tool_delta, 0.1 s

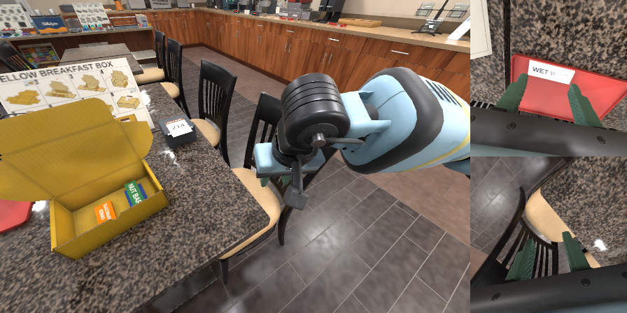R 90 308 242, -2 97 26, -99 1 -11, 40. L -659 377 356, -21 98 -8, 53 5 -85, 60. Base. Head 0 44. Camera 1219, 0 69 72, 100 0 0

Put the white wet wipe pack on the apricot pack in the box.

R500500500 L499500505500502500540 B500500500
